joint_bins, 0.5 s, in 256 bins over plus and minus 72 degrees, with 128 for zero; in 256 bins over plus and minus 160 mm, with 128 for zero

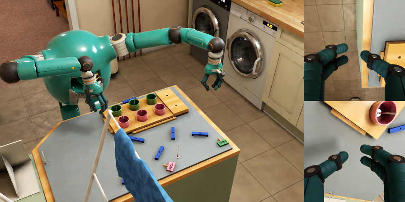R joints 144 56 -87 114 105 -79 49, 457 -30 146, 19 7 -98, 77 61 20, 20, tips 0 -19 146, 12 18 147, -12 18 147. L joints 121 87 -78 58 -81 102 -96, 566 527 155, 1 -1 -100, -7 -100 1, 21, tips 0 19 145, 12 -19 147, -12 -18 146. Torso joints 340. Base. Camera 1627 -313 1120, -71 34 -62, 45 89 -2

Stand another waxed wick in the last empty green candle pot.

124 157 123 132 124 123 131 41 128 128 128 128 128 128 128 128 128 128 128 128 128 128 128 128 42 128 128 128 128 128 128 128 128 128 128 128 128 128
